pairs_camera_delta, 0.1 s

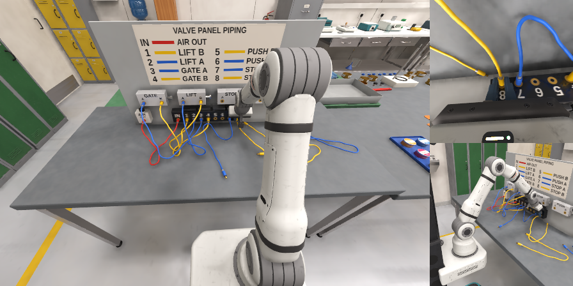R 123 -133 858, -1 23 97, -100 1 -1, 12. Base. Head -3 46. Camera 597, 0 -70 -72

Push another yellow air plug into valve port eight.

position x=+0 y=-7 z=+7 rotation rx=+0.6 ry=+0.0 rz=+0.0 grip=-12 | base forward=+0 left=+0 turn_left=+0.0
